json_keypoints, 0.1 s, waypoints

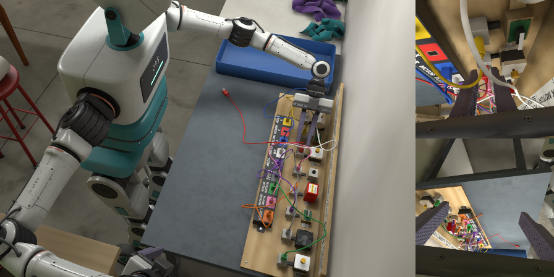R 355 -459 221, 19 54 -82, -94 34 0, 128. L 615 115 61, -1 -71 -70, 100 -1 -1, 24. Base. Camera 484 -726 1124, -15 58 -80, 97 26 1
{"right": {"points": [331.2, -523.6, 319.4, 423.9, -484.1, 221.0, 285.2, -433.9, 221.0]}, "left": {"points": [616.4, 199.8, 145.7, 636.7, 114.3, 61.1, 592.8, 114.9, 61.3]}, "base": [0.0, 0.0, 0.000]}

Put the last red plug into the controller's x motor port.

{"right": {"points": [331.0, -522.9, 319.4, 423.9, -483.5, 220.9, 284.7, -433.2, 220.9]}, "left": {"points": [616.5, 208.1, 164.2, 637.0, 123.4, 78.8, 593.2, 124.2, 78.7]}, "base": [0.3, 0.0, 0.000]}
